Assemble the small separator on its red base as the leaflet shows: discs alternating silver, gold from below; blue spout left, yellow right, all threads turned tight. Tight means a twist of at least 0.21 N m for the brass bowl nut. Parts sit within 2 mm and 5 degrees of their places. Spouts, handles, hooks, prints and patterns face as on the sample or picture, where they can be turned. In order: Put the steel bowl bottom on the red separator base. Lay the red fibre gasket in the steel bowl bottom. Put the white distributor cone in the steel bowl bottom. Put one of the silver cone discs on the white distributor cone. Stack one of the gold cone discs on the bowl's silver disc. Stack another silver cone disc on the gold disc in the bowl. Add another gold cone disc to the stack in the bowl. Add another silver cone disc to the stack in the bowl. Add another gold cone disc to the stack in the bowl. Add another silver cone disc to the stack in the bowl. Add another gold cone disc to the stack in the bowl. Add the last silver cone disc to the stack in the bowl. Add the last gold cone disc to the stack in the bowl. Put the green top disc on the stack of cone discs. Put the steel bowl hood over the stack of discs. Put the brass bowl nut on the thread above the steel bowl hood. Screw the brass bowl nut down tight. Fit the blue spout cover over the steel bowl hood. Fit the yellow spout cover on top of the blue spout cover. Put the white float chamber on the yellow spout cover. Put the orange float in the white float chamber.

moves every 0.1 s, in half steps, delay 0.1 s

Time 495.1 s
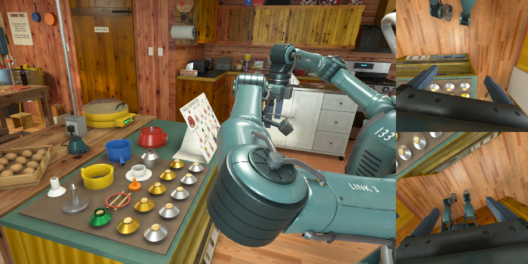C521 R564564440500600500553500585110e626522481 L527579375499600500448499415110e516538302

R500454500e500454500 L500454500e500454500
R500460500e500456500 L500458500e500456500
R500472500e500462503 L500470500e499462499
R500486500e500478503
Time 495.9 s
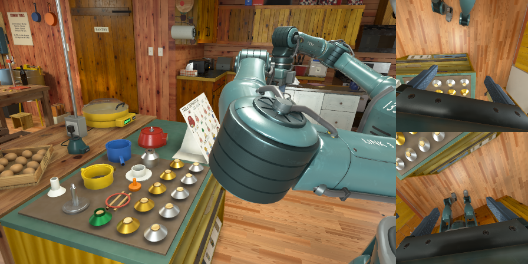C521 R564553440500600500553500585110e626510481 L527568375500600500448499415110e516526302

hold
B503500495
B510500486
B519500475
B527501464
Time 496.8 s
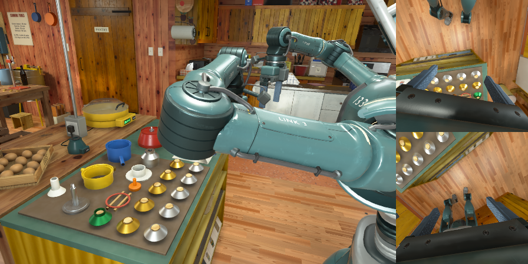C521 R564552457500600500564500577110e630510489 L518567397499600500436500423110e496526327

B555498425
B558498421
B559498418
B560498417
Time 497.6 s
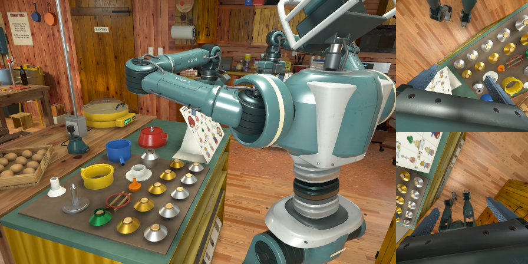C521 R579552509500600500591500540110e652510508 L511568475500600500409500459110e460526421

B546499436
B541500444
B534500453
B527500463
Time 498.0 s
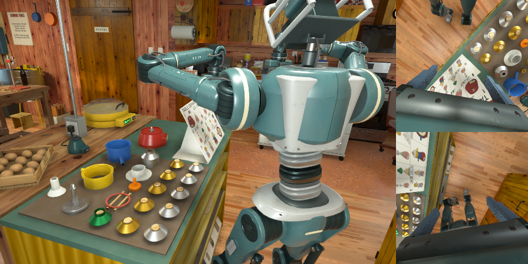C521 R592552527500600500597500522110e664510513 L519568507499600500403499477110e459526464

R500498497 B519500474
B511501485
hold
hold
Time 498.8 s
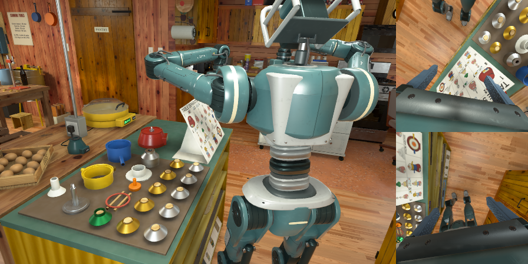C521 R598552534500600500599500514110e669510514 L524567520499600500401499485110e461526482

hold
L493500493500498500500
L483500486499492499500
L468504475496482499500
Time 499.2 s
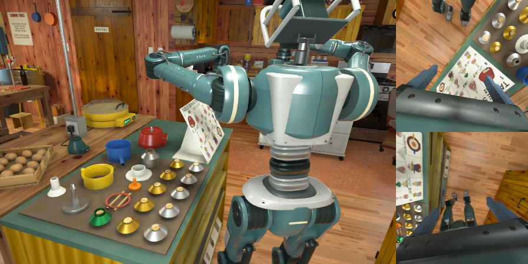C521 R598552534500600500599500514110e669510514 L524567520499600500401499485110e460526482

L458508466494472500500
L449514457493466499500
L442518453493462499460
L439520451493462496460
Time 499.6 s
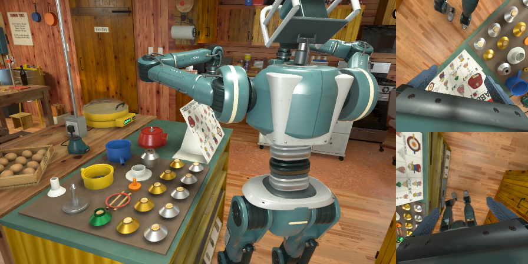C521 R598552534500600500599500514110e669510514 L516569513501600497405500467110e454528473

L439520451493462496460
L441518452493462496460
L441518452493462496460
L441518452493462496460
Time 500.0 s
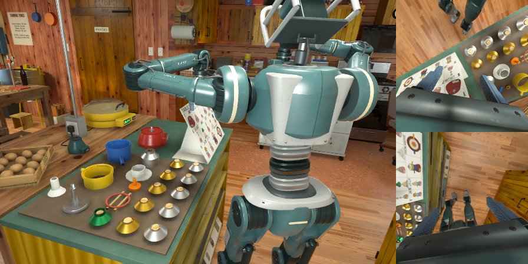C521 R598552534500600500599500514110e669510514 L503573503505600493418500443084e446533457

L441520452493462496466
L441520452496464496500
L442518453496464496500
L442518453494462494500
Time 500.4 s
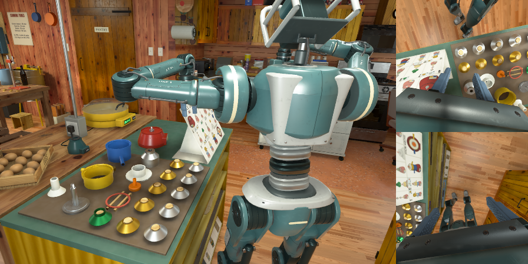C521 R598552534500600500599500514110e669510514 L491577493511599491437500423048e443538437

L441518455496462493500
L441518455497462494500e519524410
L439518453497462494500
L441518455497462494500
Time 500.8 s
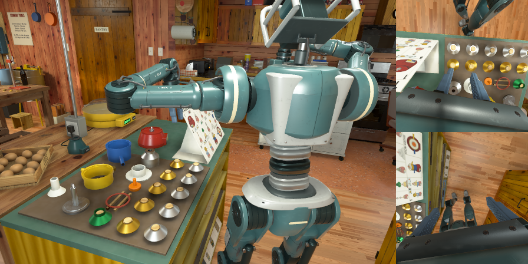C521 R598552534500600500599500514110e669510514 L479581483518598492460500408041e445543417

L441518455498462493500
L441518455498464493500
L439520456498462493500e532516437
L439520456498462493500e533510443
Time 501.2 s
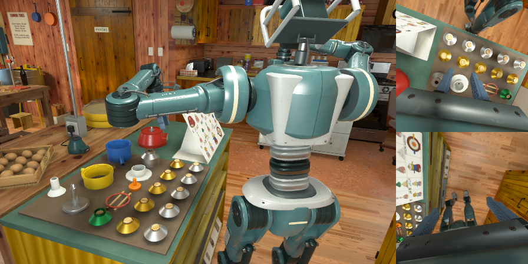C521 R598552534500600500599500514110e669510514 L467585473525597497486500401041e452546401

L439518456498462493500e533496445
L441518455500464494500e533492451
L439518456501462493500
L439518456501462493500
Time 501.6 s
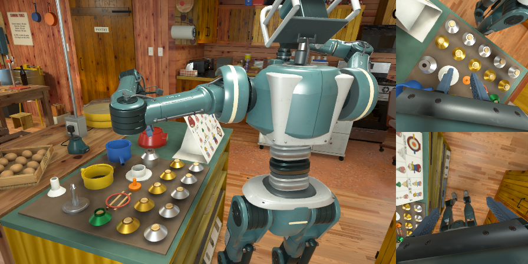C521 R598552534500600500599500514110e669509514 L454589463530595504514500401041e459547389

L438518458503462494500
L438520458503462494500
L438520455503462494500
L437518456503462494500e517510483
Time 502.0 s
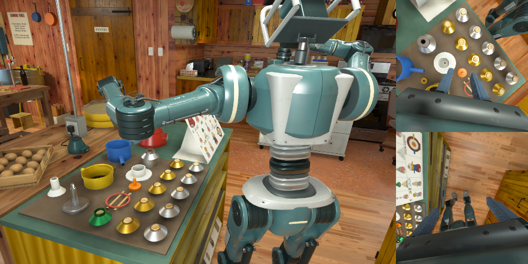C521 R598552534500600500599500514110e669510514 L442593454532594514540500408041e464547383

L438518458503462494500e514516488
L438518458503462494500
L438518458504462496500
L438520458506462497500
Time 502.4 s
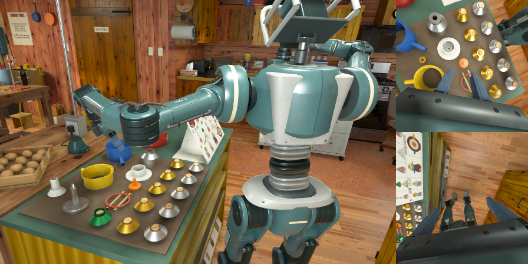C521 R598552534500600500599500514110e669509514 L429596445531592525563499423041e467549380

L442518462507462496500
L445518465506462494500
L447518466504462496500e503516500
L451518470506466497500
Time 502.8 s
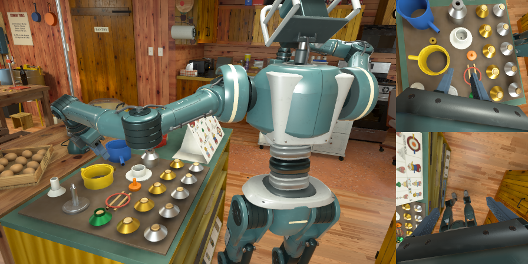C521 R598552534500600500599500514110e669509514 L417600436526589537582500443041e469551379

L455518471504470498500
L448526465504476498500
L438534458503480500500
L444534460503482500500
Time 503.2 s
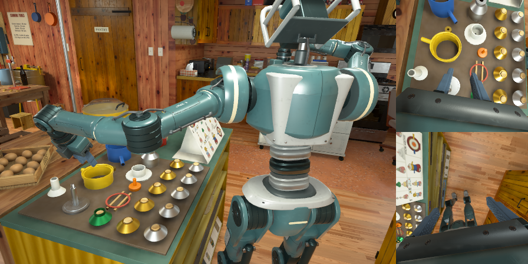C521 R598552534500600500599500514110e669510514 L407605429519587545593500462041e468554380

L458528471503486500500
L477516484
hold
hold
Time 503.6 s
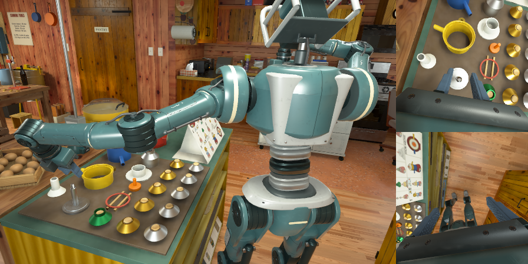C521 R598552534500600500599500514110e669510514 L398610422515586548596500471041e464555385

hold
hold
L500514497497498500500
L498530496
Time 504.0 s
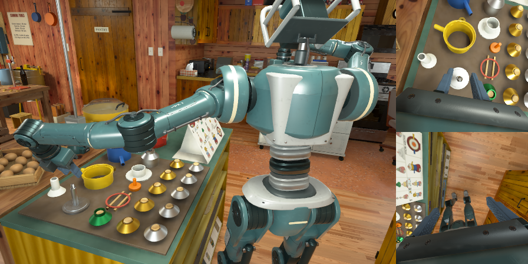C521 R598552534500600500599500514110e669510514 L398610422514587548596500471041e464555385

L498550496497500500500
L499562499e496532516
L500564500
L500554500
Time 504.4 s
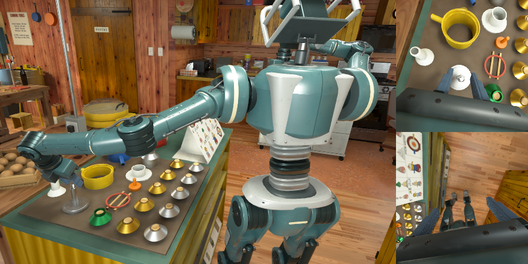C521 R598552534500600500599500514110e669510514 L398621422514587547596499472041e463559386

L501538499
L500524500
L500512500
hold
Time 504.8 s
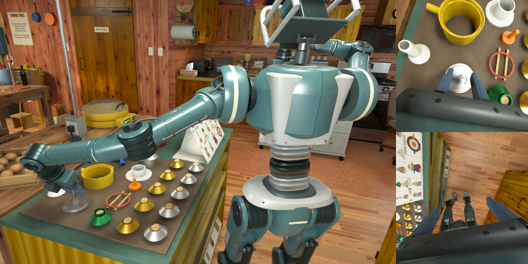C521 R598552534500600500599500514110e669510514 L398629422514587547596499472041e463563389

hold
L500500500
L500500500500500500497
hold
L500500500500500500497
hold
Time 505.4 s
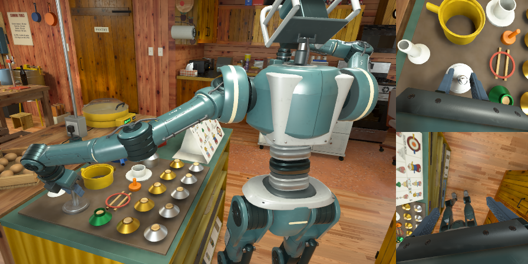C521 R598552534500600500599500514110e669510514 L398629422514587547596499472038e463563389

L500500500500500500497
hold
L500500500500500500497
hold
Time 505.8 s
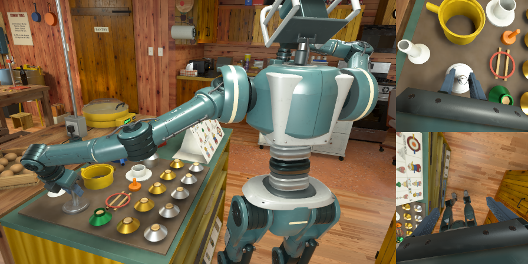C521 R598552534500600500599500514110e669510514 L398629422514587547596499472031e463563389

L500500500500500500497
hold
L500500500500500500497
hold
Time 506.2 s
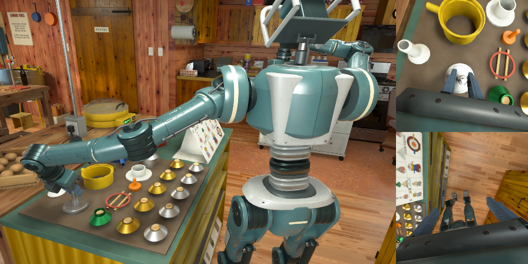C521 R598552534500600500599500514110e669510514 L398629422514587547596499472025e463563389

L500500500500500500497
hold
L500500500500500500497
hold
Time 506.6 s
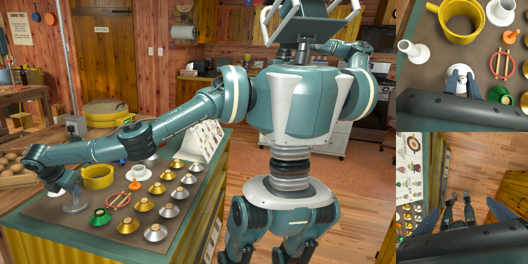C521 R598552534500600500599500514110e669510514 L398629422514587547596499472020e463563389

L500500500500500500497
hold
L500498500500500500497
L499480501500500500497
L500458506500500500497
L508436524500500500497
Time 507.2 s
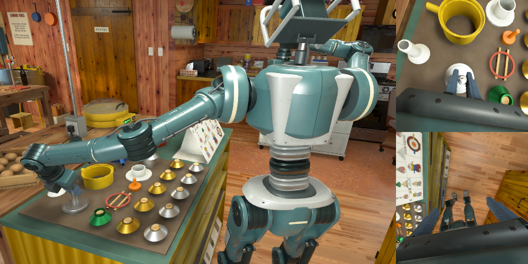C521 R598552534500600500599500514110e669510514 L398628422514587546596499472018e463563389

L514428538500498500497
L513438548501490501497
L511460546501480501497e518496478
L513472556501472499500
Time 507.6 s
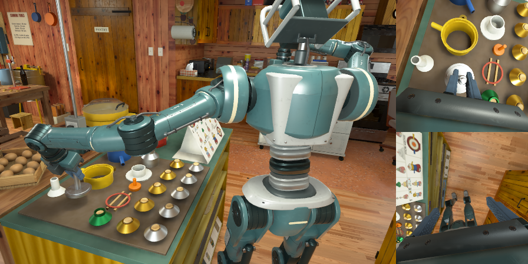C521 R598552534500600500599500514110e669510514 L400615429513588547597500474018e465557384

L517474572501464499497
L521478586500462500497
L524482594501462501500e503492494
L525486601501462499497e493490504
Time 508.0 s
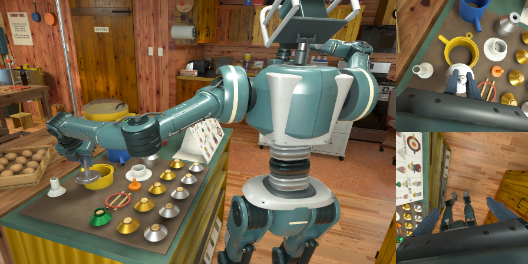C521 R598552534500600500599500514110e669510514 L402611443501588548600500498018e468556381

L527488603501460499497e485488513
L528488601501460499497e475482523
L528486601501462499497e468478531
L527486600500462500500e460476542
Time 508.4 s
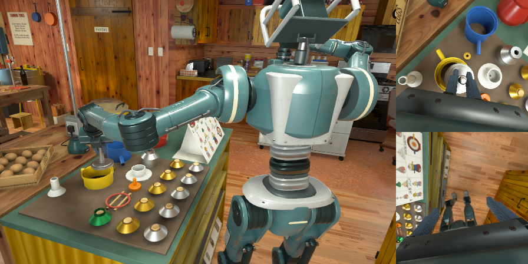C521 R598552534500600500599500514110e669509514 L407608464487587547597501525018e465553383

L525486601500460500497e456478552
L527486600501460499500e454486566
L527488600501460499497e452484576
L527486600503460500497e453484590
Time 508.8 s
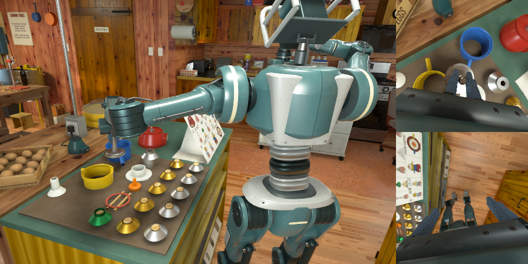C521 R598552534500600500599500514110e669510514 L412606485474587542586501551018e456549394

L528488598500460500497e457486597
L529486600500460500497
L526486597500462500497
L528488598501462499497
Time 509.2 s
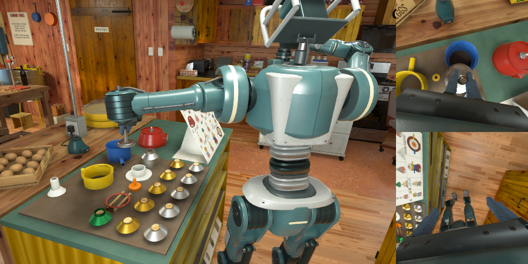C521 R598552534500600500599500514110e669510514 L417604507463587533569502573018e446545414

L528488598501460499497
L529486597501460501497
L529488597501462501497
L528490593500462500500
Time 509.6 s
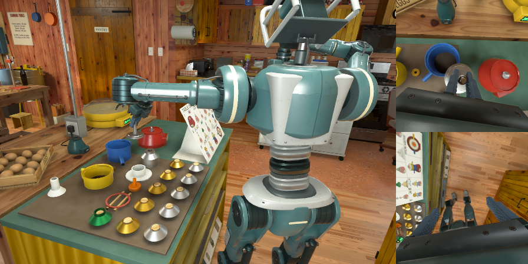C521 R598552534500600500599500514110e669510514 L423602527455587522546501589018e443540441

L526494586500462500497e537482624
L525494581501466501497e542490612
L523494574501470501497e548496601
L526502580500476500500
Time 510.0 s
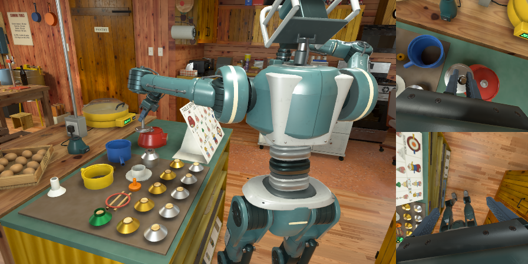C521 R598552534500600500599500514110e669510514 L427601546450586509520501598018e450537467

L526504588500480500497
L523506577500486500500
L517506555501490501497
L508502527501494501497
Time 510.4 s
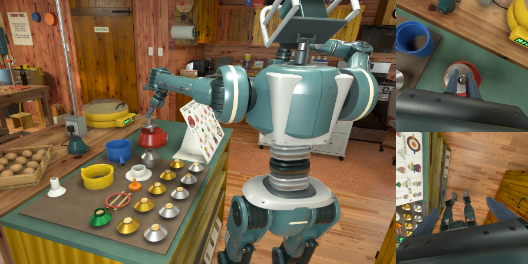C521 R598552535500600500599500514110e669510514 L432602563450586501505501600018e463540488

L503500508501498501497
L500496500500500500497
L500496500500500500497
L500496500500500500497
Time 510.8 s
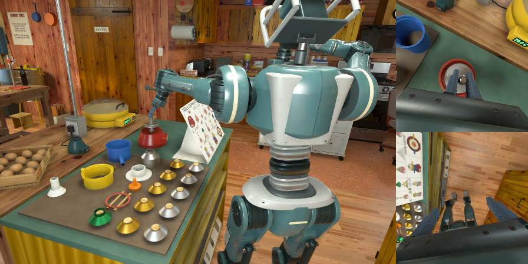C521 R598552534500600500599500514110e669510514 L433603566449586500502501600018e468541492

L500498500501500501497
L500498500500500500497
L500496500500500500497
L501496499500500500497
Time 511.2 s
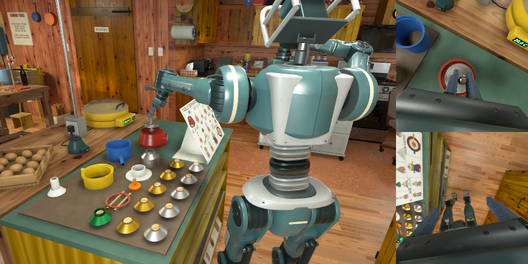C521 R598552534500600500599500514110e669510514 L433603566449586500502501600018e468541493

L501496499500500500497
L500496500500500500497
L500496500500500500497
L501500499501500501497
